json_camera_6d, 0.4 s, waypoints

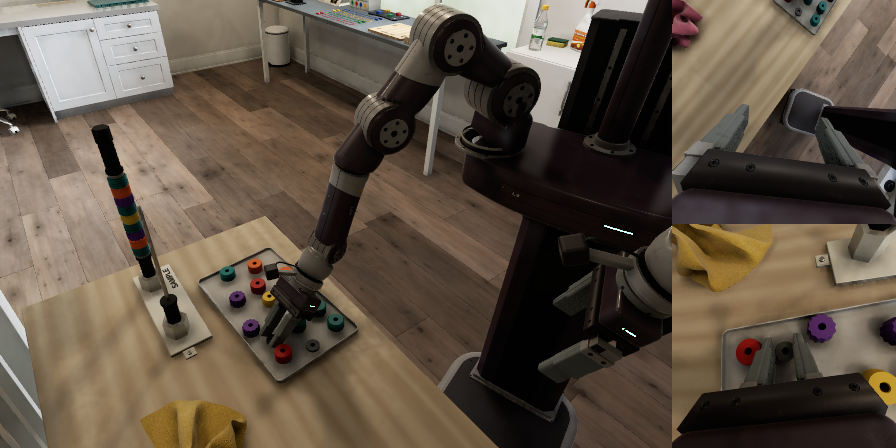R -133 233 927, -52 85 10, -63 -46 63, 27. L 277 136 547, -28 57 77, 47 -62 63, 94. Base. Camera 763, 0 -80 -60
{"right": {"position": [-0.133, 0.233, 0.927], "rotation": [-0.576, -0.262, -0.774, -0.633, -0.456, 0.625], "gripper": 0.027}, "left": {"position": [0.277, 0.136, 0.547], "rotation": [-0.834, -0.545, 0.093, 0.473, -0.617, 0.628], "gripper": 0.094}, "base": [0.000, 0.000, 0.000]}

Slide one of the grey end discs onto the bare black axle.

{"right": {"position": [-0.137, 0.187, 0.894], "rotation": [-0.572, -0.260, -0.778, -0.640, -0.453, 0.621], "gripper": 0.000}, "left": {"position": [0.277, 0.136, 0.547], "rotation": [-0.833, -0.545, 0.092, 0.473, -0.617, 0.629], "gripper": 0.094}, "base": [0.000, 0.000, 0.000]}
